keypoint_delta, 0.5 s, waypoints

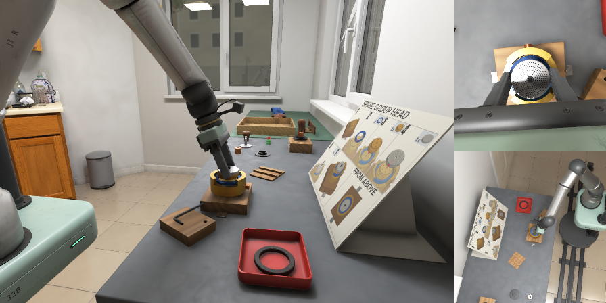R 2 231 630, 36 93 -7, -20 0 -98, 57. Base. Camera 326, 0 28 96, 100 0 0

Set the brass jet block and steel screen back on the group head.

R500508500504500518497500483 B500500500
